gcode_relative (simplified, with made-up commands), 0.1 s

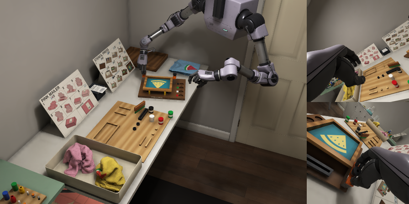R 287 -540 99, 1 -1 -100, 68 73 -1, 36, tips 15 21 124, 23 72 125, 5 72 125, -11 40 66, -27 37 59. L 433 180 411, 35 -41 -84, -54 65 -54, 40, tips 15 -19 124, 23 -74 126, 5 -74 125, -11 -40 66, -27 -38 59. Base. Camera 1602 1328 1450, -49 -65 -59, -80 60 1

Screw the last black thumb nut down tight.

T1 G91 G1 X0.0 Y0.2 Z0.5 A0.1 B-0.1 C12.8 S36.1
T2 G91 G1 X0.0 Y0.0 Z0.0 A0.0 B0.0 C0.0 S40.0
